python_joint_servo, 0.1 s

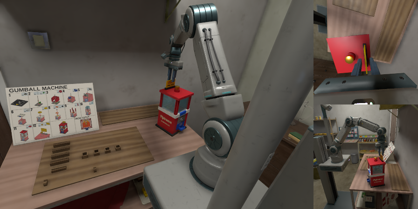R joints 0 33 -22 80 13 69 49, 615 -141 332, 1 0 -100, 95 30 1, 23. Torso joints 597. Base. Camera -167 377 615, 78 -43 -45, -44 -89 9
arm.servo_j([0.000, 0.578, -0.384, 1.402, 0.228, 1.197, 0.858])
arm.gripper.move(0.023)
torso.move(0.597)
base.move(0.000, 0.000, 0.000)

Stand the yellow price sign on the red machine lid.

arm.servo_j([-0.010, 0.524, -0.394, 1.385, 0.209, 1.266, 0.870])
